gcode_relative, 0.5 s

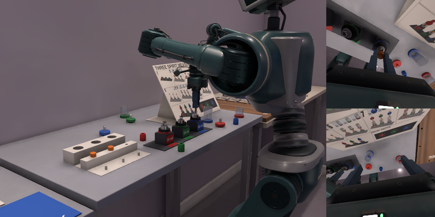R 419 -317 217, 0 0 -100, -1 -100 0, 110. L 360 -79 115, 0 0 -100, 26 -97 0, 17. Base. Camera -346 1084 406, 59 -78 -22, -80 -60 0

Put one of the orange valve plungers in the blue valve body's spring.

T2 G91 G1 X0.0 Y0.0 Z-11.7 A0.0 B0.0 C0.0 S0.5
